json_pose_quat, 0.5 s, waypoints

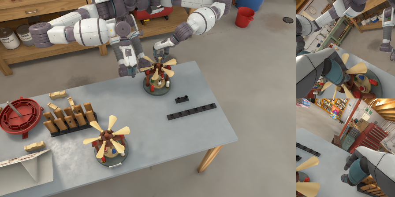R 653 -204 273, 4 -1 -100, 96 -27 5, 7, tips 21 39 154, 23 78 155, 9 54 93. L 581 12 215, 18 -16 -97, 49 87 -5, 0, tips 23 -45 153, 24 -71 155, 9 -56 79. Base. Camera 1475 -480 1299, -50 23 -83, 42 91 0
{"right": {"position": [0.653, -0.204, 0.273], "rotation": [0.018, 0.797, 0.603, 0.014], "gripper": 0.007, "thumb": [0.021, 0.039, 0.154], "index": [0.023, 0.078, 0.155], "middle": [0.009, 0.054, 0.093]}, "left": {"position": [0.581, 0.012, 0.215], "rotation": [0.108, 0.251, 0.961, -0.055], "gripper": 0.000, "thumb": [0.023, -0.045, 0.153], "index": [0.024, -0.071, 0.155], "middle": [0.009, -0.056, 0.079]}, "base": [0.000, 0.000, 0.000]}

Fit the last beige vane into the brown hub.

{"right": {"position": [0.655, -0.204, 0.272], "rotation": [0.018, 0.797, 0.603, 0.013], "thumb": [0.022, 0.039, 0.154], "index": [0.023, 0.078, 0.154]}, "left": {"position": [0.585, 0.011, 0.203], "rotation": [0.106, 0.251, 0.961, -0.054], "thumb": [0.026, -0.080, 0.138], "index": [0.031, -0.038, 0.139]}}
